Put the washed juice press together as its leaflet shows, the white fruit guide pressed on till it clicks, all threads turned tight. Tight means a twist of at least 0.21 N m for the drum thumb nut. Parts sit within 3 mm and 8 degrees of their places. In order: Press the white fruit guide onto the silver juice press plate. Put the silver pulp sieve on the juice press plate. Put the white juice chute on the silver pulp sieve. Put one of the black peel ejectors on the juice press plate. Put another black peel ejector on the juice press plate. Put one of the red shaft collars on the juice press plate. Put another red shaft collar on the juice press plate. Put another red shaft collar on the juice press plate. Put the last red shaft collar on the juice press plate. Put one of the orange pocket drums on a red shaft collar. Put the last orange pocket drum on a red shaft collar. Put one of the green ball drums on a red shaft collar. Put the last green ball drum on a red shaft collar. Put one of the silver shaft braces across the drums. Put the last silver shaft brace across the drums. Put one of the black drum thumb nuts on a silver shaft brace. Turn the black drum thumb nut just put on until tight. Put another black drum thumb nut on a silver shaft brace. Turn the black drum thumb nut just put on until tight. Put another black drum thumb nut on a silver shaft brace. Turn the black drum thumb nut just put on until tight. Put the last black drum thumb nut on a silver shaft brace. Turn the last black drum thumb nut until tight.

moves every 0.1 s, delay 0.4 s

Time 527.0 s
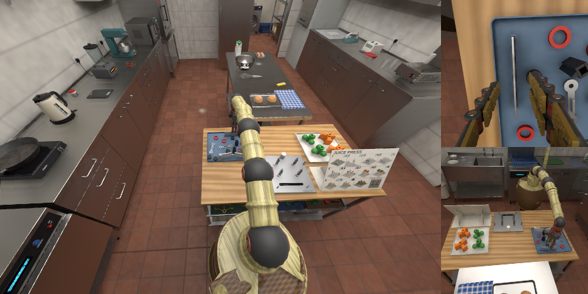C552 R531722472500600500506500400046e536624370

R500510497500500500500
R500514497
R499517497
R499515497
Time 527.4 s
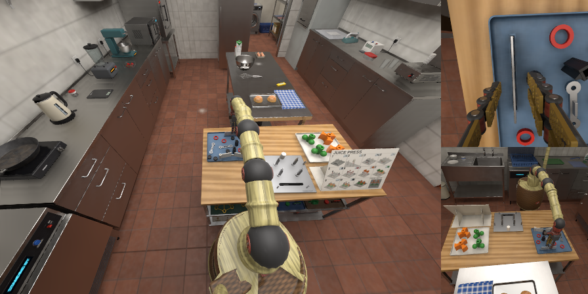C552 R531725472500600499506499400037e536627370

R499508497
R500501497
hold
hold
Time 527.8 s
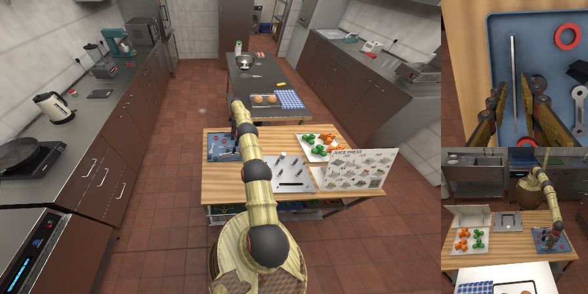C552 R531732472500600499506499400022e536632371

hold
R500498497500500500478
hold
hold
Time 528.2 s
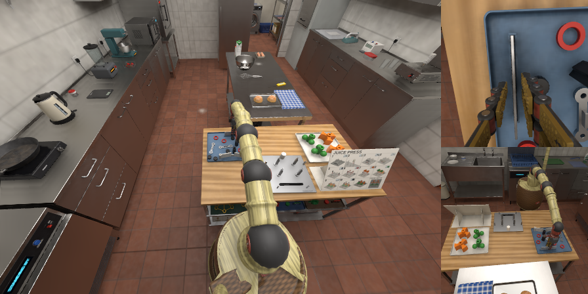C552 R531734472500600499506499400022e536634371

hold
hold
hold
R499497496
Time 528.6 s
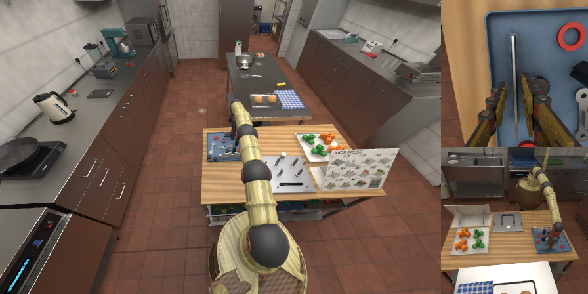C552 R531734472500600499506499400022e536635371

hold
hold
hold
R500491496
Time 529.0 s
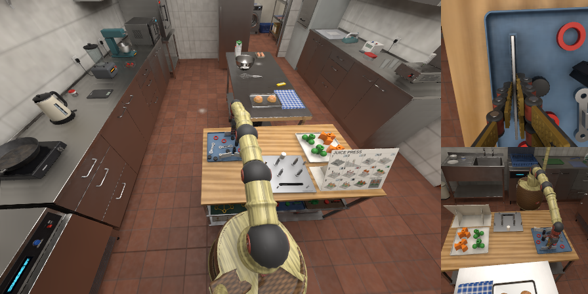C552 R531734472500600499506499400004e536635371

R500480496
R500469496
R500464496
R500464496
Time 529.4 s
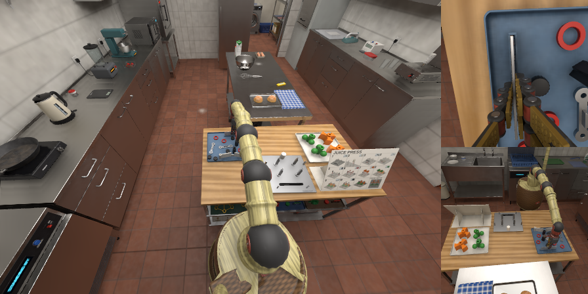C552 R531734472500600499506499400003e536635371

R500464496
R499465496
R499464497
R500464496
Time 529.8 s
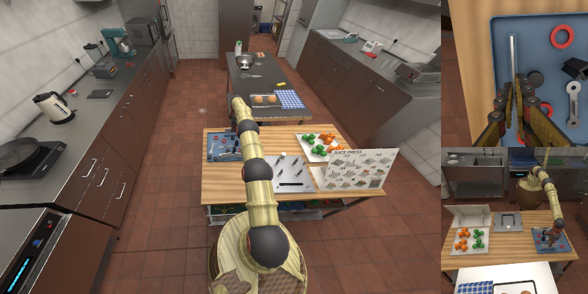C552 R531723472500600499506499400003e536626370

R501463495
R506467489
R514472479
R523479468500501500500
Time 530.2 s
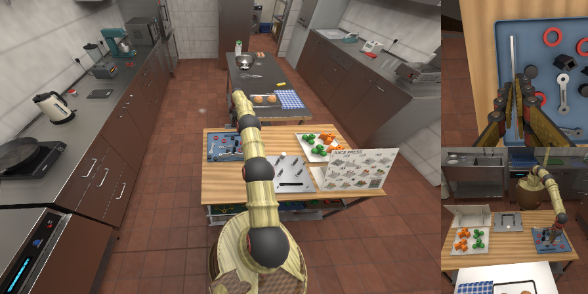C552 R531710472500600499506499400003e536618369

R529485461
R532491457
R533496456
R534498455499500500500
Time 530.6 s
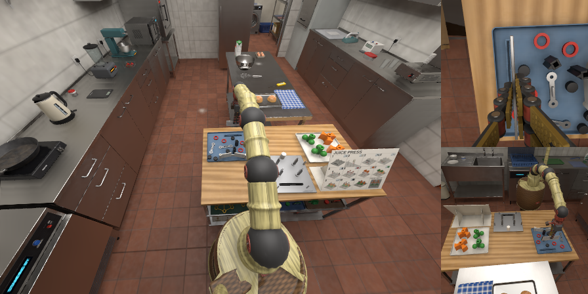C552 R535698467500600499506499400003e538606365

R534498454
R535497453499501500500
R535497453
R535497453
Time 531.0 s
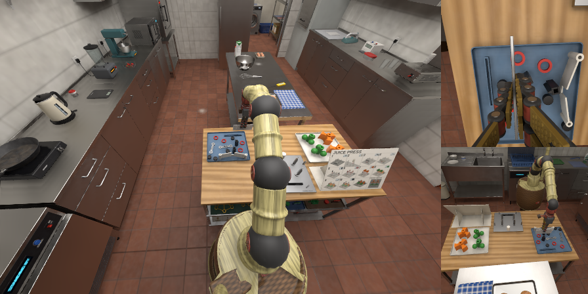C552 R547696451500600500505500400003e544585355

R535498453
R535498453
R535498454
R535498454500501499500
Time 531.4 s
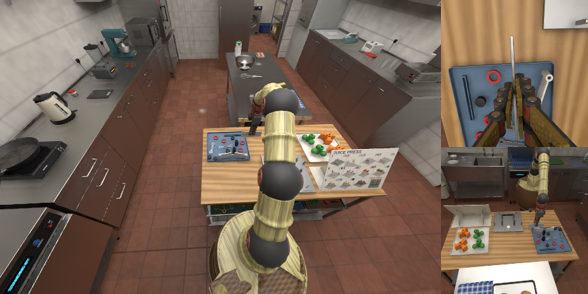C552 R561696433499600500504500400003e550573344

R535497453
R535497453
R535497453
R535498454
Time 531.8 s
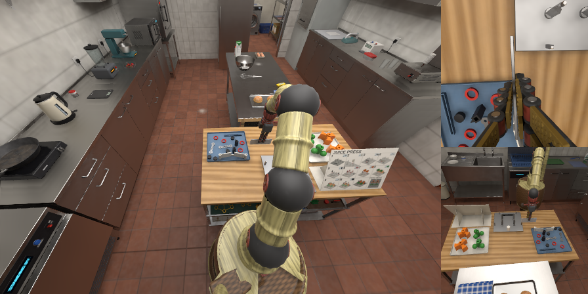C552 R576696415499600500504500400003e556564334

R535498454499501500500
R535499454
R536498453
R535498453
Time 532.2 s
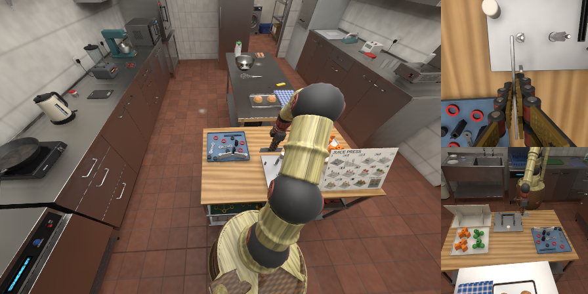C551 R590695397500600501503501400003e562557323

R535498454
R534501455
R533503457499501499500
R528510462
